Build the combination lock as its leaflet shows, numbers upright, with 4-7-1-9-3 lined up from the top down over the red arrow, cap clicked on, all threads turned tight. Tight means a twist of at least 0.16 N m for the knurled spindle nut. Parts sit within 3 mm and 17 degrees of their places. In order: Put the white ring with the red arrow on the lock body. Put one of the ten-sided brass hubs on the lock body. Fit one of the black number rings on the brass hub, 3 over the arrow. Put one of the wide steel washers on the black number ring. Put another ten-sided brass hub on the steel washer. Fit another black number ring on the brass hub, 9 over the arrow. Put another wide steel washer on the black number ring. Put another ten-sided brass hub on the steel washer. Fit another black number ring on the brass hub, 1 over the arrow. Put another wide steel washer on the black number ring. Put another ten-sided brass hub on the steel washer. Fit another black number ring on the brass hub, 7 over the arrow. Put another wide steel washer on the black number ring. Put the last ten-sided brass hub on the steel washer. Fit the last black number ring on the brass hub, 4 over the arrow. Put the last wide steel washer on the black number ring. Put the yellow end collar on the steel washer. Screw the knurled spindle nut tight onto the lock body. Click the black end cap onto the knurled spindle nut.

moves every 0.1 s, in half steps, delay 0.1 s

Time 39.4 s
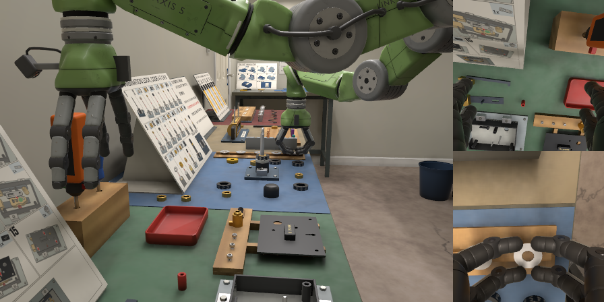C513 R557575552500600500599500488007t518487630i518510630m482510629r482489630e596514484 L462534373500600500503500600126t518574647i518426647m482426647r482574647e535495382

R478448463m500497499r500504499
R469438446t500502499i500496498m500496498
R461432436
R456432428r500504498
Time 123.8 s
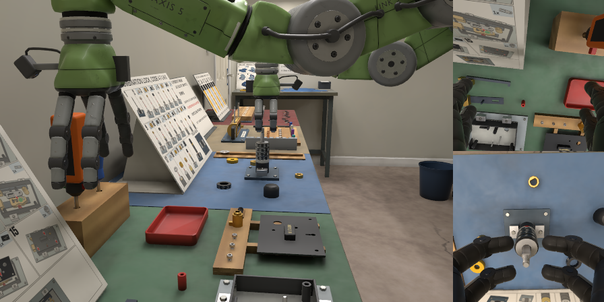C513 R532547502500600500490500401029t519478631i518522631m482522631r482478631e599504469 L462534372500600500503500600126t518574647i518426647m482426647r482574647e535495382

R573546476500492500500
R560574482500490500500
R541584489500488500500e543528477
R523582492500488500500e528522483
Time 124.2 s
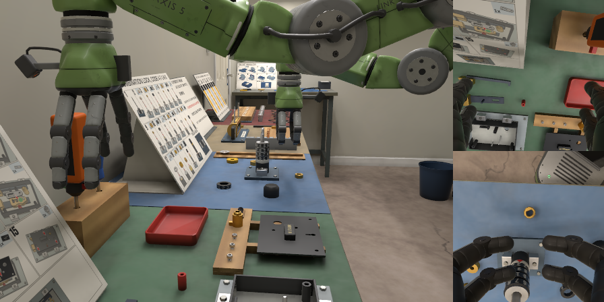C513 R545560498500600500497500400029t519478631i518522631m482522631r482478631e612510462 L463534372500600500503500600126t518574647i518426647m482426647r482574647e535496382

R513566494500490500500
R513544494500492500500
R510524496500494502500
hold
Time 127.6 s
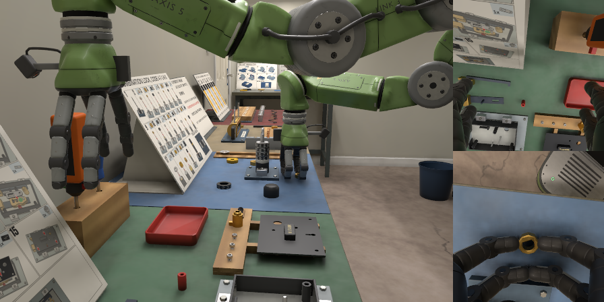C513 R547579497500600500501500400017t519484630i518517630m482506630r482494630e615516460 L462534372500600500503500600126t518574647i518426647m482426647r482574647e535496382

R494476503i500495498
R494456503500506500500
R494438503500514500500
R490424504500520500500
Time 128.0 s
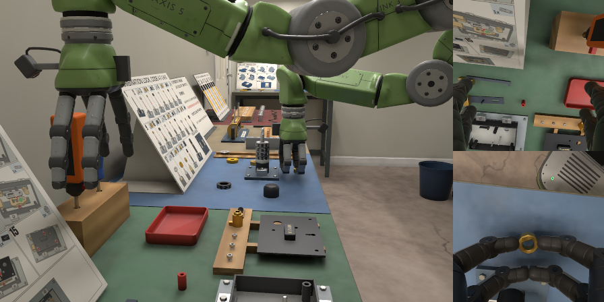C513 R546572498500600500498500400017t519484630i518517631m482506630r482494630e614514461 L462534372500600500503500600126t518574647i518426647m482426647r482574647e535496382

R487418504500520498500
R477418508500520498500
R467422512500522500500
R456430517498522500500
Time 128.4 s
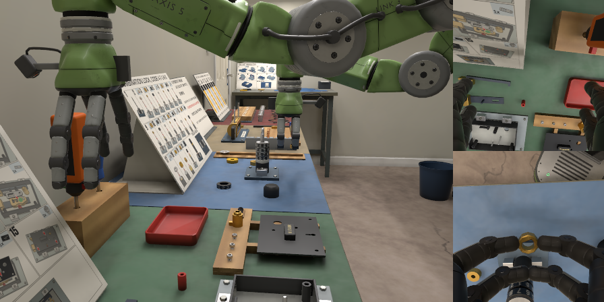C513 R542555499500600501483501401017t519484630i518517631m482506630r482494630e607508464 L462534372500600500503500600126t518574647i518426647m482426647r482574647e535496382

R447440521498520498500
R439454522500520498500
R441470522500520500500
R454484518500520502500e457488521
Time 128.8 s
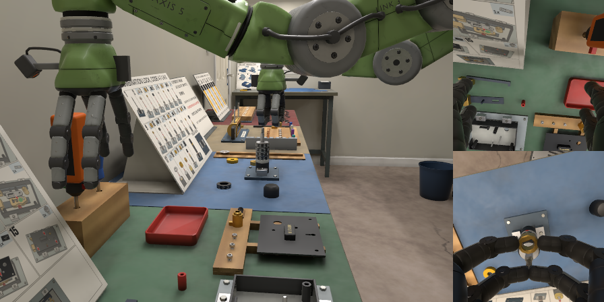C513 R529544503501600500467500405017t519484630i518517631m482506630r482494630e593503471 L462534372500600500503500600126t518574647i518426647m482426647r482574647e535496382

R471492511500516502500e474492512
R488496504500508502500e489496506
Re498500500
hold
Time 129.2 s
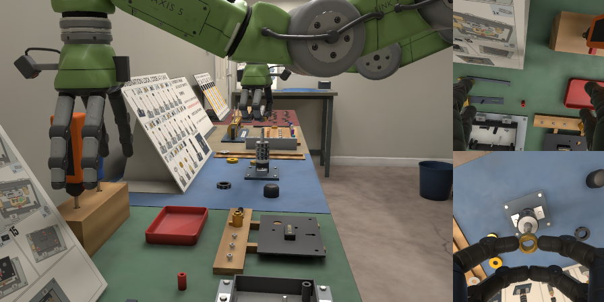C513 R523542505500600499459500409017t519484630i518517631m482506630r482494630e590502473 L462534372500600500503500600126t518574647i518426647m482426647r482574647e535496382

hold
hold
hold
R500500502
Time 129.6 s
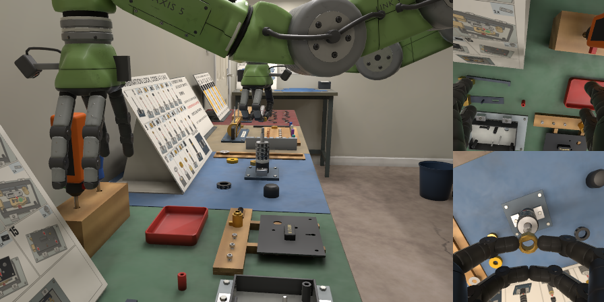C513 R523542505500600500459500409017t519484630i518517631m482506630r482494630e590502473 L462534372500600500503500600126t518574647i518426647m482426647r482574647e535496382

hold
hold
R504500499
hold
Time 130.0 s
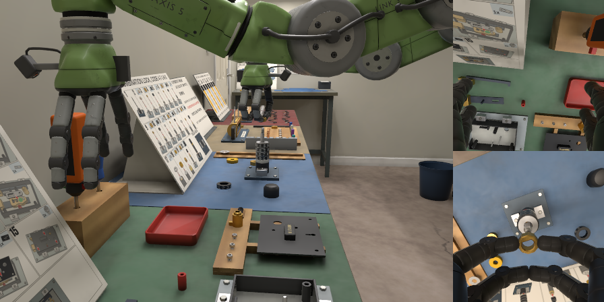C513 R523542505500600500459500409017t519484630i518517631m482506630r482494630e590502473 L462534372500600500503500600126t518574647i518426647m482426647r482574647e535496382

hold
R502510500500502502500
R504522501499504504500
R504524501
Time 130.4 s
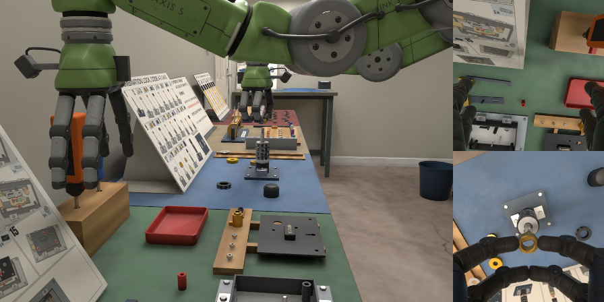C513 R524545505499600499458499409017t519484630i518517631m482506630r482494630e591504473 L462534372500600500503500600126t518574647i518426647m482426647r482574647e535496382

R502522502
R502522500
R504524499
R504524499
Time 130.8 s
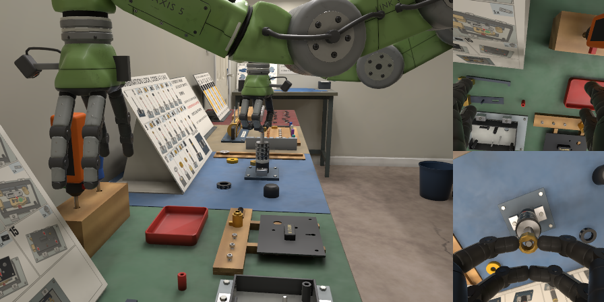C513 R524550506498600499457498410017t519484630i518517631m482506630r482494630e591507473 L462534372500600500503500600126t518574647i518426647m482426647r482574647e535496382

R502522500
R502522500
R502522500t500502500i500496498m500497499r500503499
R502514500t500501500i500499500m500499500r500501500
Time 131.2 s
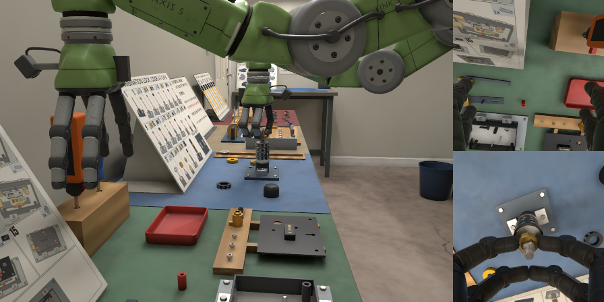C513 R524555505498600499457498410017t519484630i518517630m482506630r482494630e592510472 L462534372500600500503500600126t518574647i518426647m482426647r482574647e535496382

Rt500499500i500501500m500501500r500499500
Rt500499499i500501500
Rt500498499i500502499m500502499r500498499
Rt500497500i500502500m500503500r500497500
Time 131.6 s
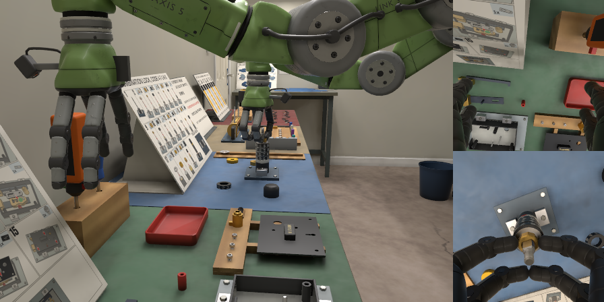C513 R524556505498600499457498410020t519482630i518518631m482508630r482492630e592510472 L462534372500600500503500600126t518574647i518426647m482426647r482574647e535496382

Rt500495500i500506500m500508500r500492500
Rt500496500i500505500m500512501r500488501
Rt500499500i500502500
R502498500t500502500i500498500m500505501r500495501
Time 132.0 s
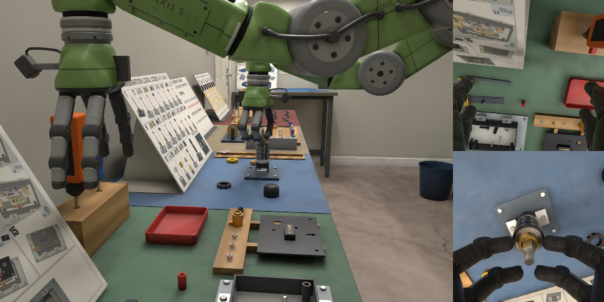C513 R524556505498600499457498410029t519478630i518523631m482518630r482482630e592510472 L462534372500600500503500600126t518574647i518426647m482426647r482574647e535496382

R502484500t500499500i500501500m500505500r500495500
R502466498i500501500
R494452489
R482452475
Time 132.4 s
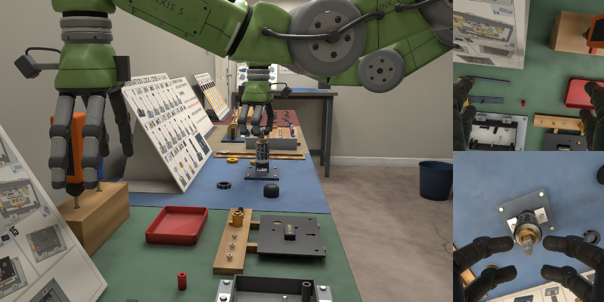C513 R523550505498600499457498410030t519477630i518523631m482522630r482478630e591507472 L462534372500600500503500600126t518574647i518426647m482426647r482574647e535496382

R464482455
R454518441500498498500
R451542435500496498500
R451552437500496500500
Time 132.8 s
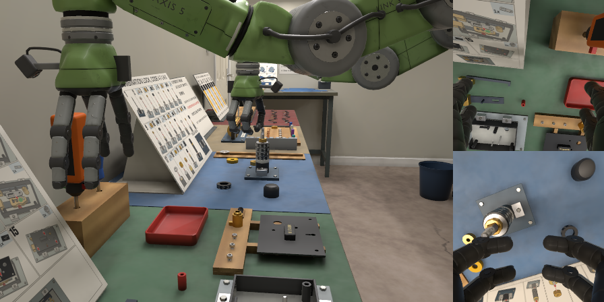C513 R514551493500600500459499409031t519477630i518523631m482523630r482477630e585508471 L462534372500600500503500600126t518574647i518426647m482426647r482574647e535496382

R456556440500496502500
R461560446500496502500
R466560453500496502500
R471556462500496502500
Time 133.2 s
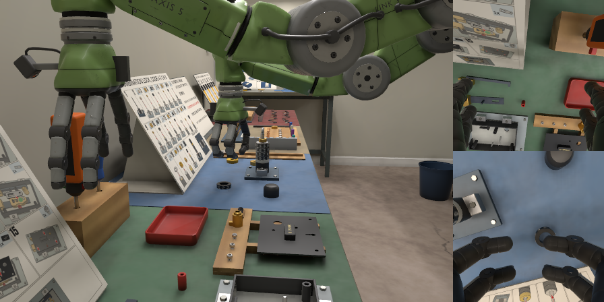C513 R505564481500600501461501408031t519477630i518523631m482523630r482477630e580513469 L462534372500600500503500600126t518574647i518426647m482426647r482574647e535496382

R482544475
R492530487498498502500
R499516496
hold
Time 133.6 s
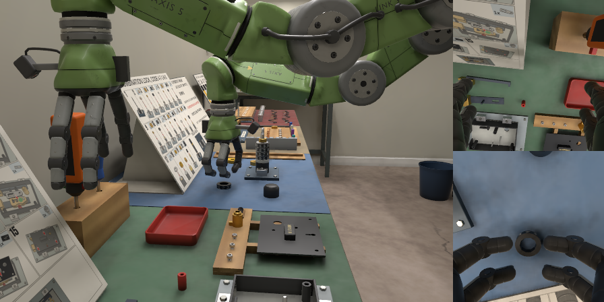C513 R502571478500600500463500407031t519477630i518523631m482523630r482477630e578515468 L462534372500600500503500600126t518574647i518426647m482426647r482574647e535496382

hold
hold
R502512502500498500500
R502524502
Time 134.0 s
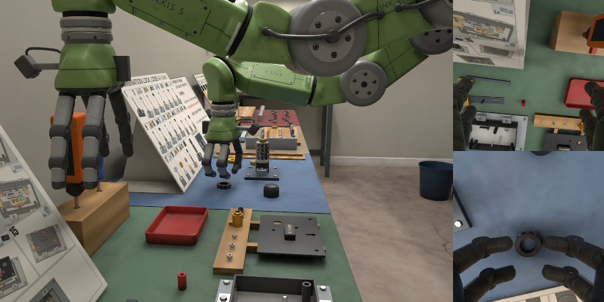C513 R502573478500600500463500407031t519477630i518523631m482523630r482477630e578516468 L462534372500600500503500600126t518574647i518426647m482426647r482574647e535496382

R502528502
R504528501
R504520501
R502512502
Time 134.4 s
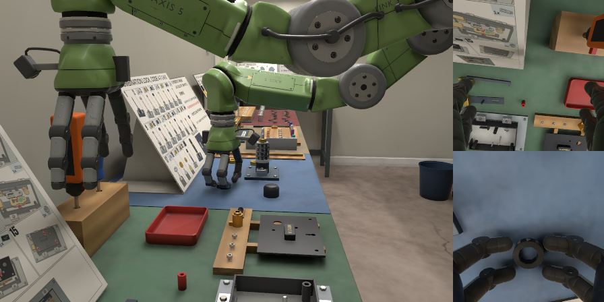C513 R502578478500600500464500407031t519477630i518523631m482523630r482477630e579517468 L462534372500600500503500600126t518574647i518426647m482426647r482574647e535496382

R502504500
hold
hold
Rt500504500i500497500m500497500r500503500
Rt500506500i500495500m500495500r500505500
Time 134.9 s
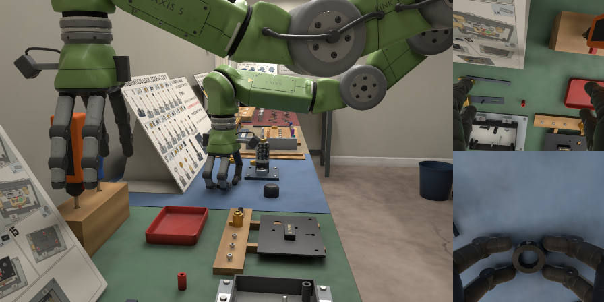C513 R502579478500600500463500407030t519477630i518523631m482523630r482477630e579517468 L462534372500600500503500600126t518574647i518426647m482426647r482574647e535496382

hold
Ri500495500m500495500r500505500
Rt500502500i500495500m500495500r500505500
Ri500495500
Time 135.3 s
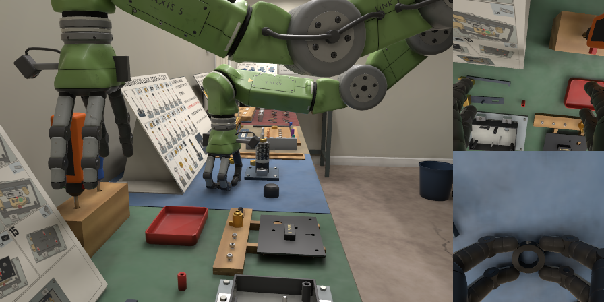C513 R502579478500600500463500407019t519482630i518518631m482517630r482483631e579517468 L462534372500600500503500600126t518574647i518426647m482426647r482574647e535496382

Rt500503500i500500499m500501500r500499500
Rt500500499i500498499m500498499r500503499
R502498502t500501499i500496498m500496498r500505498
R502488502t500499499r500505498
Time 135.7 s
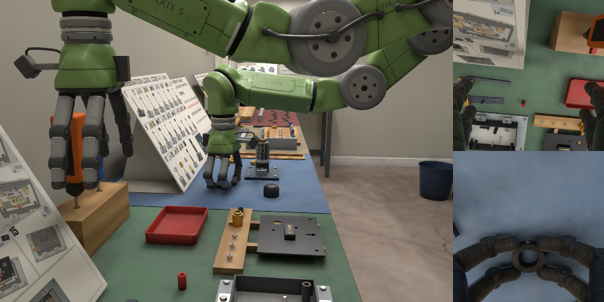C513 R502579478500600500464500407017t519483630i518517631m482516631r482484631e579517468 L462534372500600500503500600126t518574647i518426647m482426647r482574647e535496382

R502472502i500497499m500497499r500503499
R505450503500496500500r500503498
R512432508500490500500
R521416517500486500500r500504498
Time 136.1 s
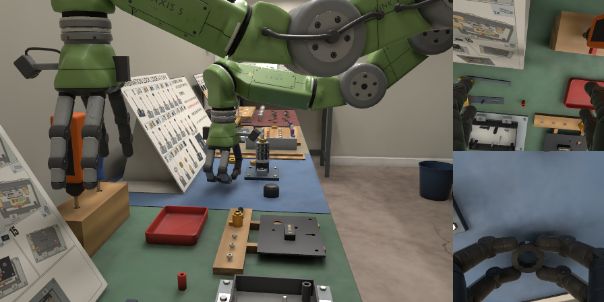C513 R502571478500600500466500406018t519482630i518516631m482515630r482484631e579515468 L462534372500600500503500600126t518574647i518426647m482426647r482574647e535496382

R531406527500486500500t500501500
R541410540500486498500i500496498m500497498r500505498
R551420550500484498500
R560436559500484498500
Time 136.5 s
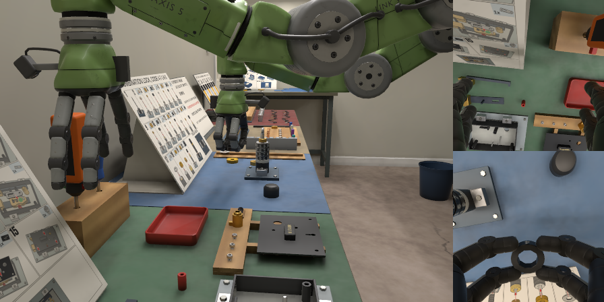C513 R509552485499600500476500403017t519483630i518516630m482515630r482484631e584508470 L462534372500600500503500600126t518574647i518426647m482426647r482574647e535496382

R567450564502486498500
R567468562502486498500m500497499
R560482557500486498500
R545492541500486498500
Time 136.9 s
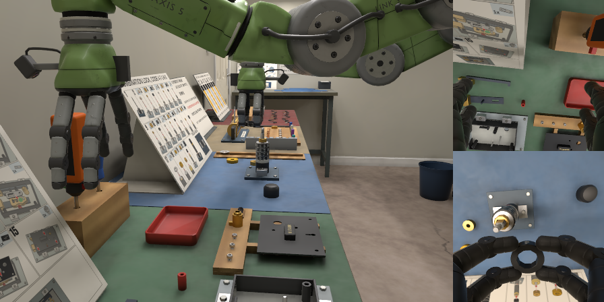C513 R522543498499600500487500401017t519483630i518516630m482515630r482484630e592503471 L462534372500600500503500600126t518574647i518426647m482426647r482574647e535496382

R529496526502488498500
R514498514
hold
hold
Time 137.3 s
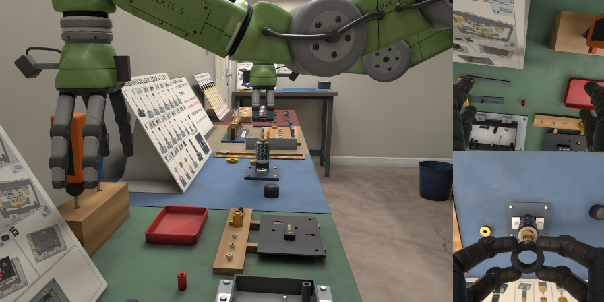C513 R527542504500600500493500400017t519483630i518516630m482515630r482484630e594502471 L462534373500600500503500600126t518574647i518426647m482426647r482574647e535496382

hold
hold
hold
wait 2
R504508497500502498500
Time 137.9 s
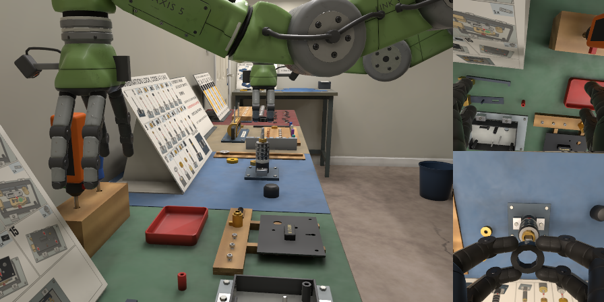C513 R527542504500600500493500400017t519483630i518516630m482515630r482484630e594502471 L462534372500600500503500600126t518574647i518426647m482426647r482574647e535496382

R504520497498506498500e504498497 Le500502500
R502536500
R502548500
R502542500
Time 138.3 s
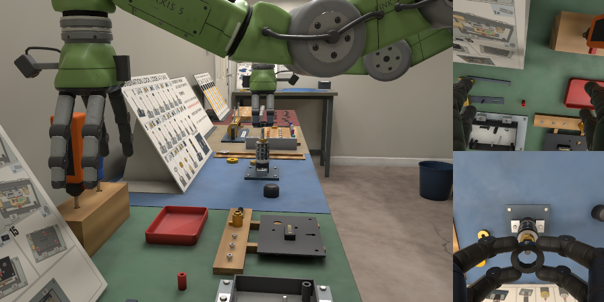C513 R528548503501600499490499400017t519483630i518516630m482515630r482484630e594505471 L462534372500600500503500600126t518574647i518426647m482426647r482574647e535496382

R502530500
R502520500
R504518499i500498499m500498499r500503498
R504512499i500499500m500499500r500501500
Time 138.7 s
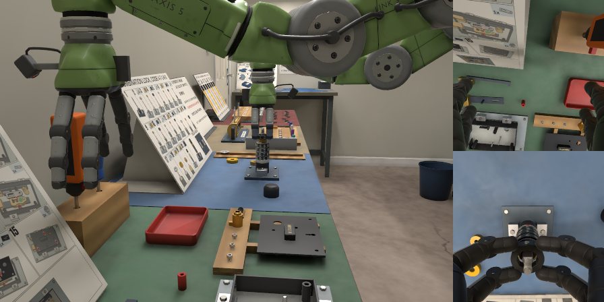C513 R527555503501600499490499400017t519483630i518516630m482515630r482484630e595508471 L462534372500600500503500600126t518574647i518426647m482426647r482574647e535496382

Rt500499500i500501500m500501500r500499500
Rt500498500m500502500
Rt500497500i500502500m500502500r500498500
Rt500497500i500503500m500503500r500497500
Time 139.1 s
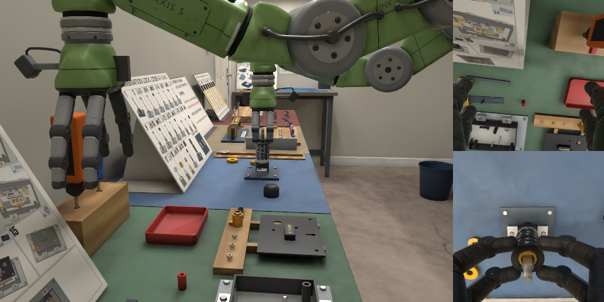C513 R528556503501600499490499400019t519481630i518517631m482516630r482483631e595508470 L462534372500600500503500600126t518574647i518426647m482426647r482574647e535496382

Ri500504500m500503500r500497500
Ri500503500
Rm500503500r500498500
R502492500i500502500m500503500r500498500
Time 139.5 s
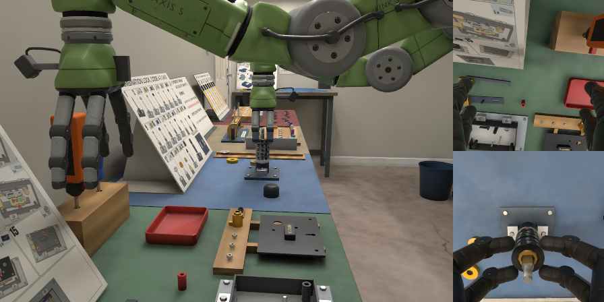C513 R528556503501600499490499400025t519479630i518520631m482519630r482480631e595508470 L462534372500600500503500600126t518574647i518426647m482426647r482574647e535496382

R502476500t500499501
R499460506
R493448519
R483454541
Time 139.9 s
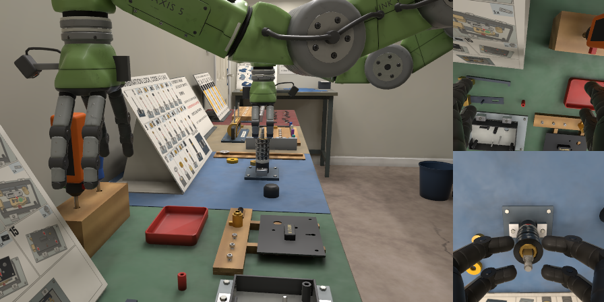C513 R527550504500600499490499400028t519478631i518522631m482522630r482478631e593504472 L462534372500600500503500600126t518574647i518426647m482426647r482574647e535496382

R472480565
R465504581
R464516585
R464524585502502502500
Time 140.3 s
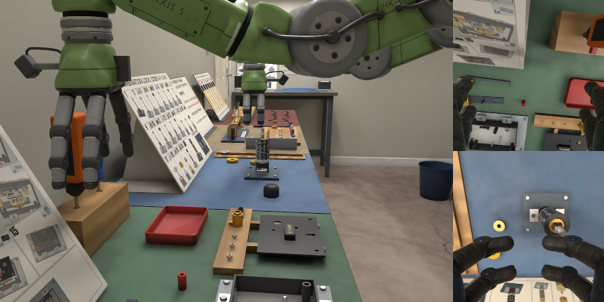C513 R520547519501600499490499400028t519478631i518522631m482522630r482478631e582501481 L462534372500600500503500600126t518574647i518426647m482426647r482574647e535496382

R465528583
R467530581
R466534579
R466538577
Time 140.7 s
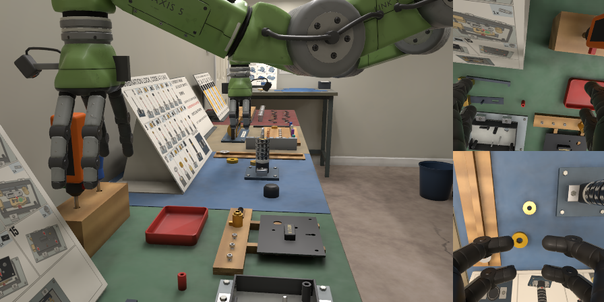C513 R512553537502600499490499401028t519478631i518522631m482522630r482478631e571500493 L462534372500600500503500600126t518574647i518426647m482426647r482574647e535496382

R466542577503502504500
R467544572
R472544563
R480538548
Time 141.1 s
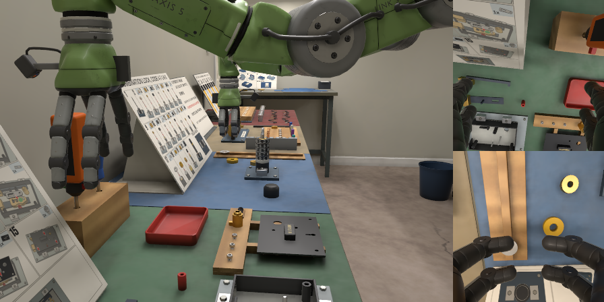C513 R504563553501600499489499401028t519478631i518522631m482522630r482478631e561496504 L462534373500600500503500600126t518574647i518426647m482426647r482574647e535496382

R488530528
R494520513
R501510504
R502502500
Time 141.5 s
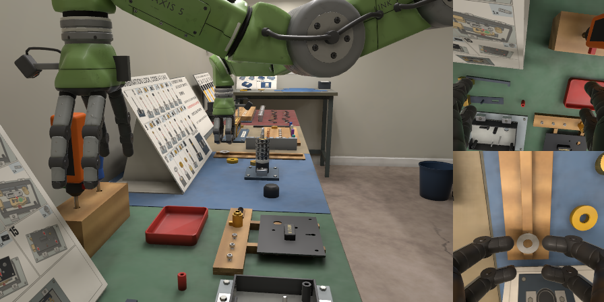C513 R501569558501600499489499401028t519478631i518522631m482522630r482478631e558494508 L462534373500600500503500600126t518574647i518426647m482426647r482574647e535496382

hold
hold
hold
R502512498
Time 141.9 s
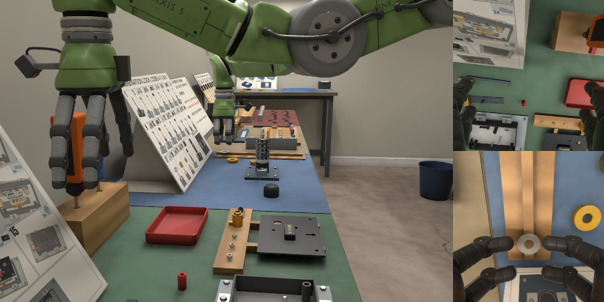C513 R501569558500600500489500401028t519478631i518522631m482522630r482478631e559494508 L462534373500600500503500600126t518574647i518426647m482426647r482574647e535496382

R502524498
R502528498
R502526498
R502520500
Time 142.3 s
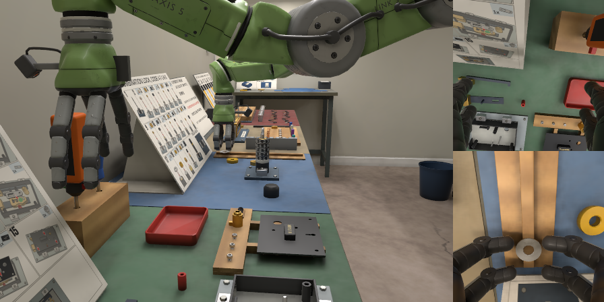C513 R501575558500600500489500401028t519478631i518522631m482522630r482478631e558495509 L462534373500600500503500600126t518574647i518426647m482426647r482574647e535496382

R504512499
hold
hold
hold
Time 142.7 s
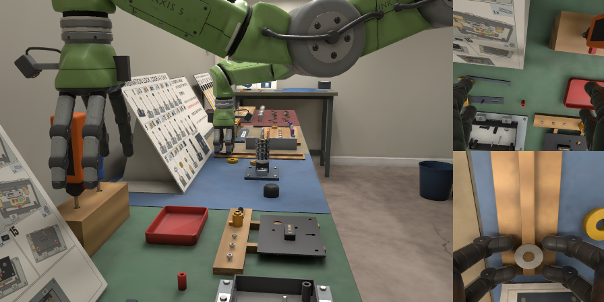C513 R501577558500600500489500401028t519478631i518522631m482522630r482478631e558495509 L462534373500600500503500600126t518574647i518426647m482426647r482574647e535496382

Rt500504500i500497500m500497500r500503500
Rt500506500i500495500m500495500r500505500
Ri500495500r500505500
Rt500504500i500495500m500495500r500505500
Ri500495500m500495500r500505500
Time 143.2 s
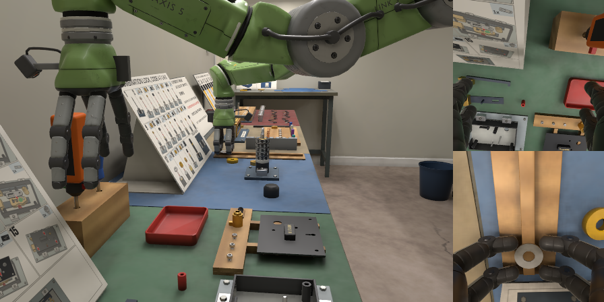C513 R501577558500600500489500401018t519483631i518518631m482518630r482483631e558495509 L462534373500600500503500600126t518574647i518426647m482426647r482574647e535496382

Rt500502500i500495500m500495500r500505500
Rt500503500i500495500m500495500r500505500
Rt500504500i500495500m500495500r500505500
Rt500504500i500497500m500495500r500501500
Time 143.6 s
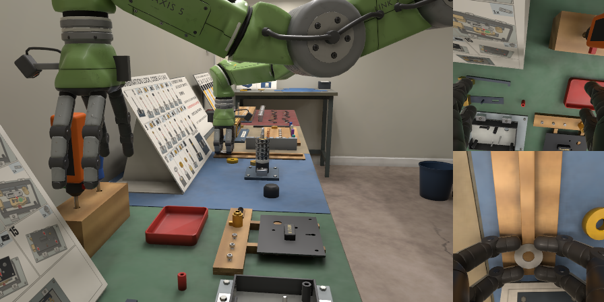C513 R501576558500600500489500401011t519486631i518513631m482513631r482487631e558495509 L462534372500600500503500600126t518574647i518426647m482426647r482574647e535496382

Rt499504499i500500499m500500499r500500499
R502502500t499500499i500498499m500499499r500502499
Rt500502498i500495497m500495497r500505497
R502500498i500494497m500494497r500505498
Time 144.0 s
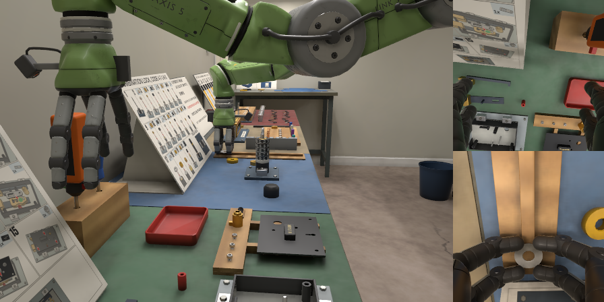C513 R501576558500600500489500401008t518488631i518513631m482513631r482488631e557495509 L462534372500600500503500600126t518574647i518426647m482426647r482574647e535496382

R504490497r500506498
R505476495
R509456482i500495498m500495498r500507497
R518446464t500502499i500496499
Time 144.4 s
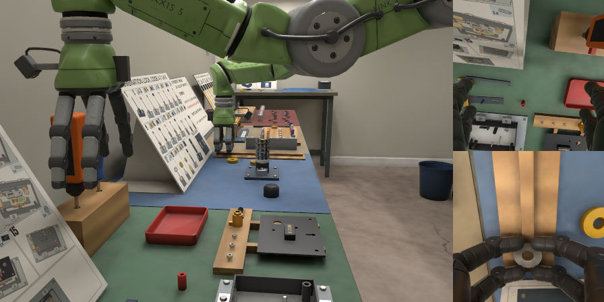C513 R502573558500600500489500401005t519489630i518510630m482510630r482489631e560497506 L462534373500600500503500600126t518574647i518426647m482426647r482574647e535496382

R526440449
R530438438m500496498
R533442430i500495498m500495498
R535446427t500502499
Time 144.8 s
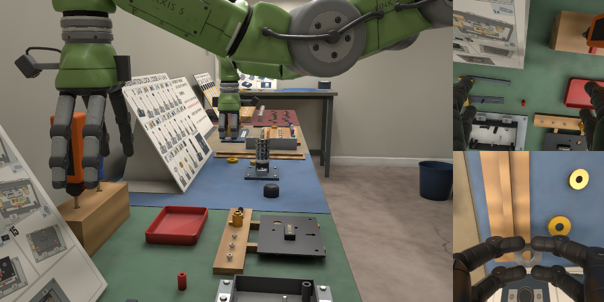C513 R507560547499600501489501401004t519489630i518510630m482510631r482490631e569502496 L462534372500600500503500600126t518574647i518426647m482426647r482574647e535496382

R534452425
R536456423
R537460421
R537464419
